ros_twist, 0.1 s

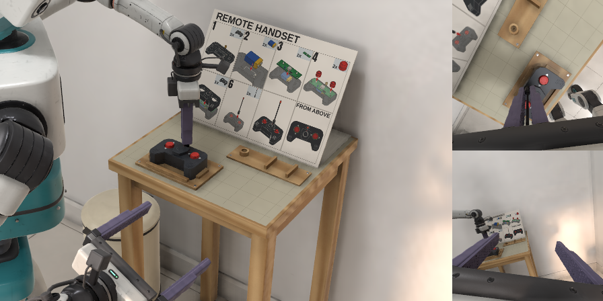R 273 -341 244, 82 56 -7, 50 -78 -38, 128. L 472 210 72, 1 0 -100, -21 -98 0, 12. Base. Camera 1 -1267 1051, 30 78 -55, 94 -34 4

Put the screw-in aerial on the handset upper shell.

right_twist: {linear: {x: 0.000, y: 0.000, z: 0.000}, angular: {x: 0.00, y: 0.00, z: 0.00}}
right_gripper: {position: 0.128}
left_twist: {linear: {x: 0.000, y: 0.000, z: 0.000}, angular: {x: 0.00, y: 0.00, z: -2.09}}
left_gripper: {position: 0.000}
cmd_vel: {linear: {x: 0.000, y: 0.000}, angular: {z: 0.00}}
